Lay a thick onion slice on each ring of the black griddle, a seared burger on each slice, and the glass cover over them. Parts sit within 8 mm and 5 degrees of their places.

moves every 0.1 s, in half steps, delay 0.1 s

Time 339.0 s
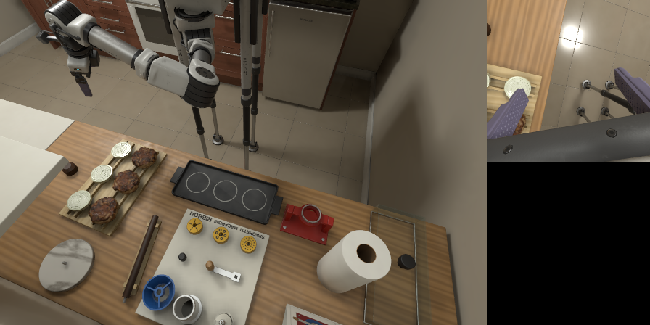C556 R373630421471593521488475596110e470608386

hold
B500502500
B498506500
B496513500
B494521500
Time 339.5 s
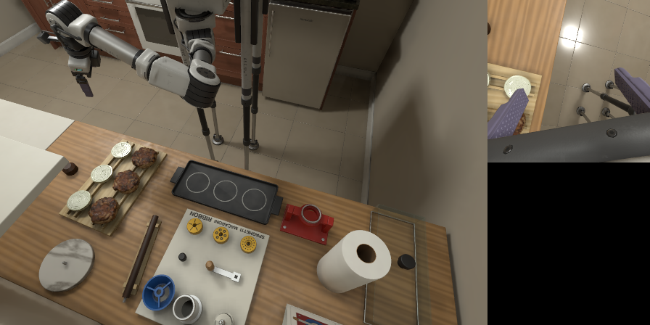C556 R374630421471593521488475596110e471608386

B493527500
B492532500
B490537500
B489541500
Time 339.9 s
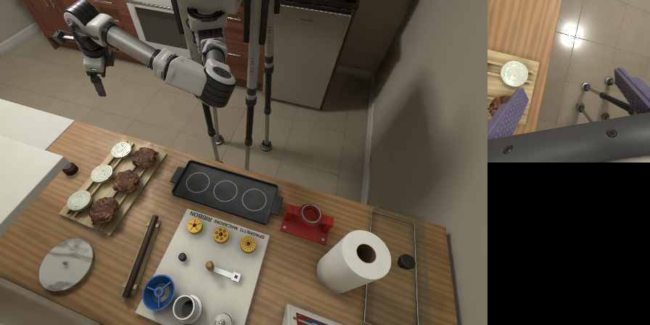C556 R386630422471593521488475596110e481608386

B488543500
B488543500
B488543500
B489543500
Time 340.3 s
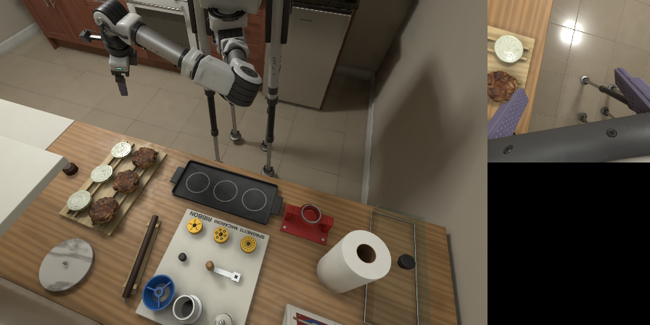C556 R404630422471593521488475596110e499608387

B490541500
B490537499
B491532499
B492527500
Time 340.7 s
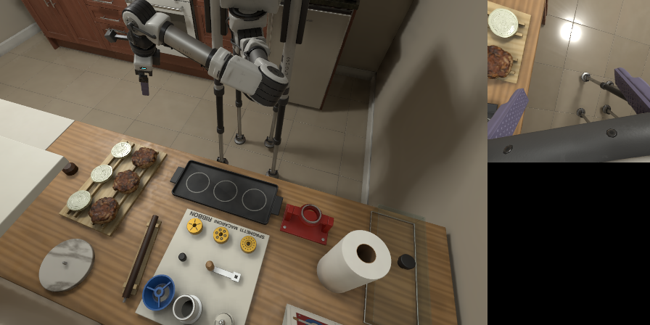C556 R420630423471593521489475596110e516608387

B494522500
B496515500
B498508500
hold
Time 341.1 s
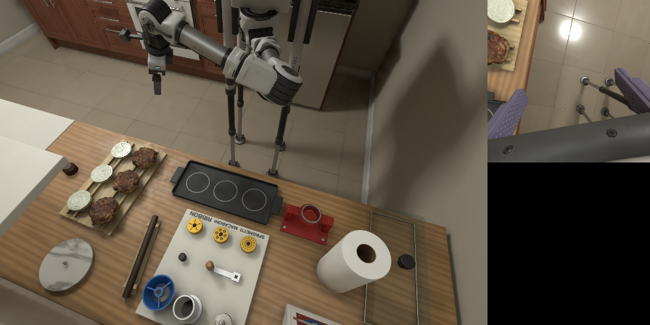C556 R429630423471593521489475596110e526608388

hold
hold
hold
R498502498500500500488
R485516491498498502500
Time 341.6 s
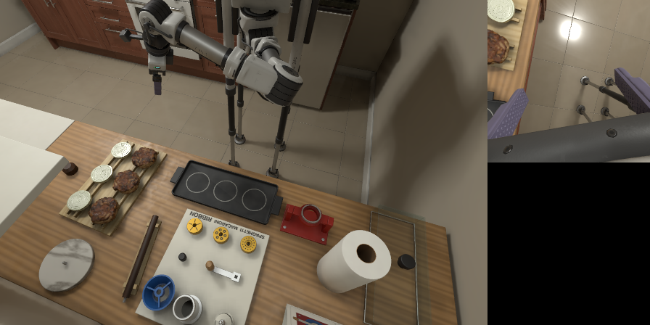C556 R429630423471593521489475596110e526608388

R468534480496494504500
R450554470491486509500
R437566461485480513500
R430572457479476516500
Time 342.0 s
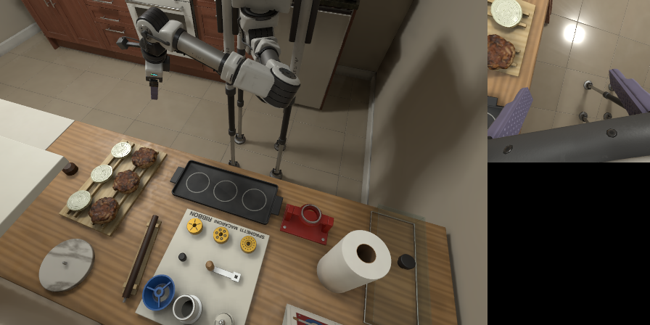C556 R423636420467593517485477596098e524610387

R428572455479474516500
R428572453479472518500
R430570453479472518500e467524494
R430570453479472518500
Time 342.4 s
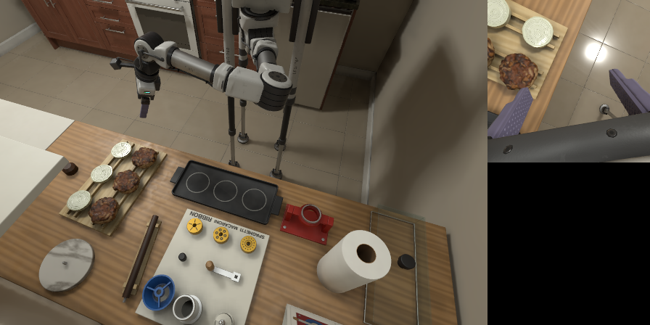C556 R409650411457590498470488595098e519612386

R430572453479474518500
R430572453479474518500
R434568457481476517500
R445556464485482513500
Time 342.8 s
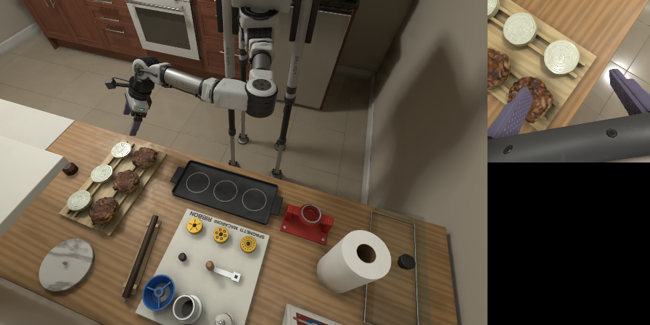C556 R395665402449583477455497589098e510618386

R458546471490490507500
R477526484496494502500
R489510493
hold
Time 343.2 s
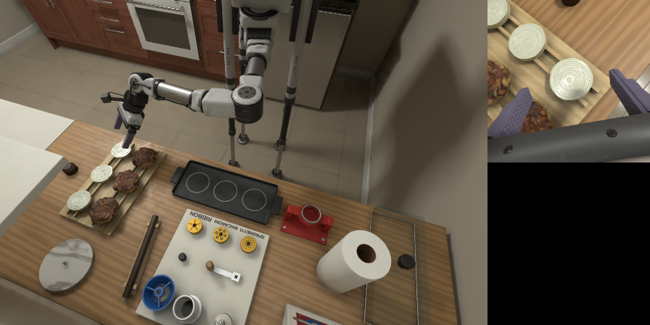C556 R386674396447578467447500585098e503624386

hold
hold
R491516493
R483536487
R477552484
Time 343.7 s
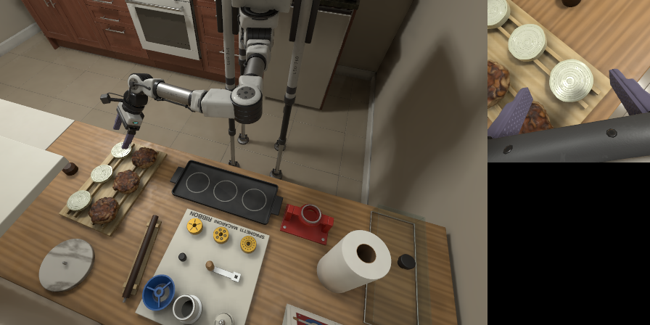C556 R386675395447578467447500585098e502624386

R479556484498500502500
R483550489
R489538493
R494520496
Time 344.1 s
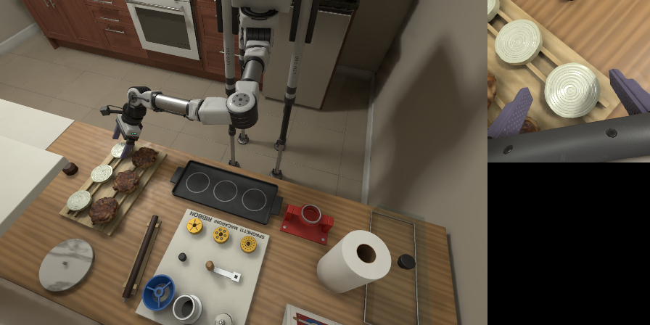C556 R381686392446577466447500585098e499631387

R498508498
hold
R502500500500500500470
hold
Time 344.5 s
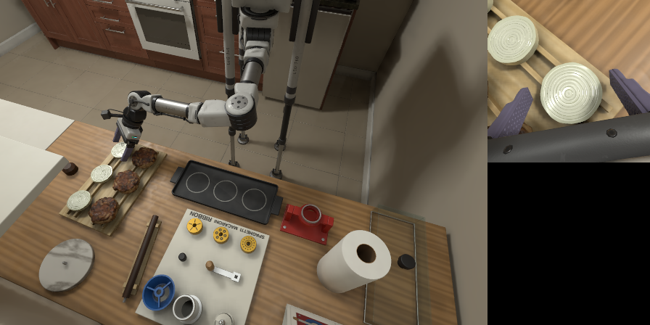C556 R381688392446577466447500585098e498632387

hold
hold
hold
hold
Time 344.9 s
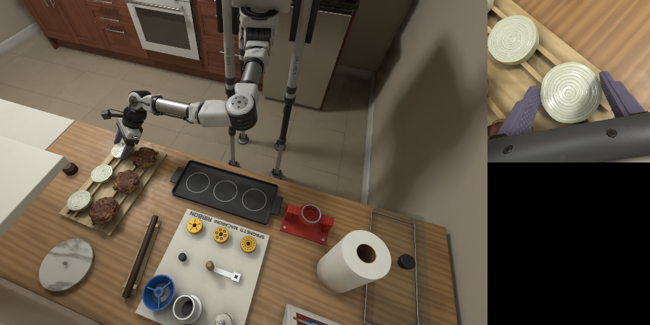C556 R381688392446577466447500585073e498632387

hold
hold
R504472500
R514444497
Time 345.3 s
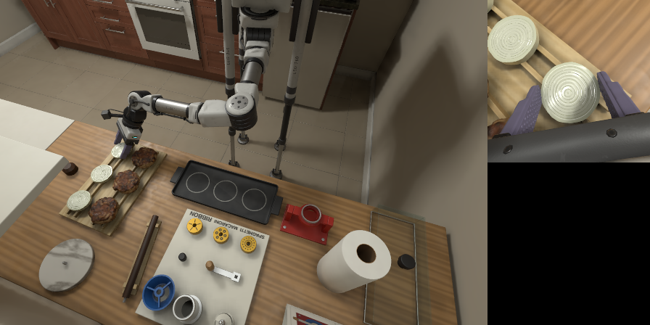C556 R381688392446577466447500585070e498632387

R545430486500492500500e541454491
R578438476500484500500
R604456466500474500500
R615474463500468498500
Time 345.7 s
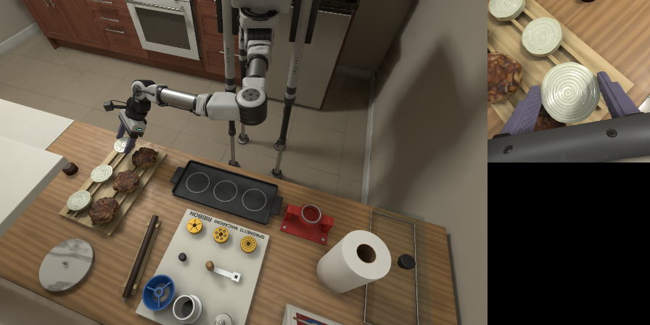C556 R392675389449577462441500581070e506625386

R619492461500466498500
R621500461500464500500
R621508461500464500500e591498511
R621512463500464500500e589498515
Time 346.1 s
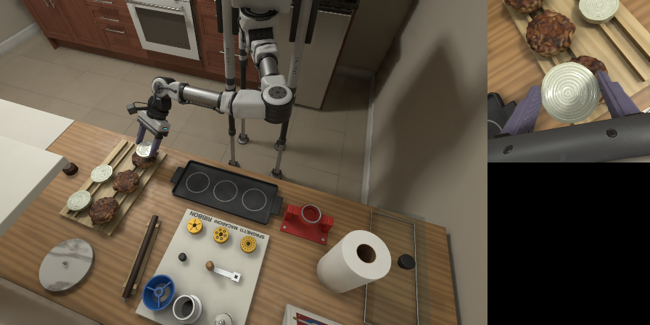C556 R416673381459577451424500564070e524624386

R621514463500464498500e588500519
R622516465500464498500e588502523
R622514465500466498500
R622514464500466500500
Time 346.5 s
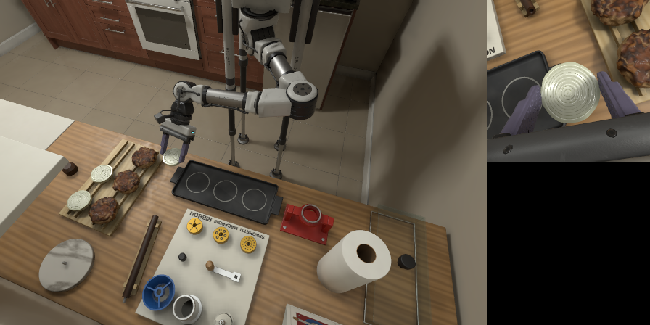C556 R440676374472577443410500544070e542624390

R622514464500464500500
R620514465500464500500
R620514467500466498500
R616512467500470498500e576494550
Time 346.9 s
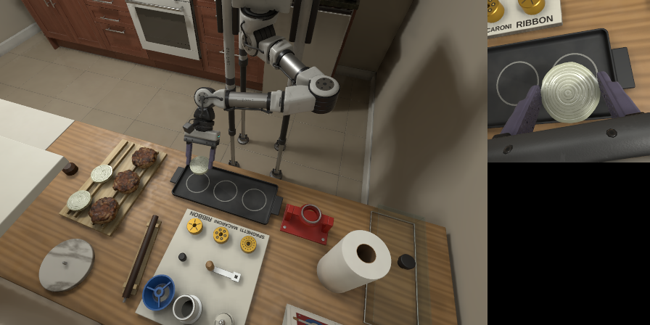C556 R465679367487577438402500521070e560625398

R602512472500480500500
R579510478500488500500
R545506488
R516500495
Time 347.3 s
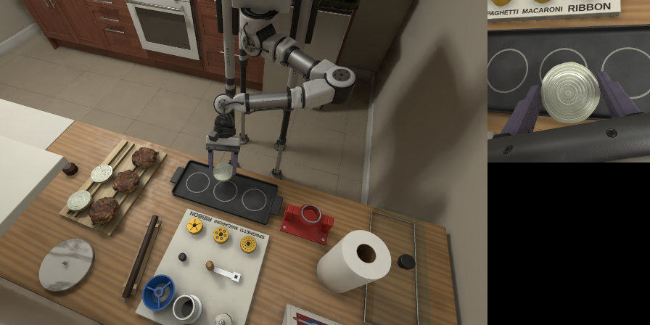C556 R483681362495577437400500508070e574625409

hold
hold
hold
R499508484
R498516468
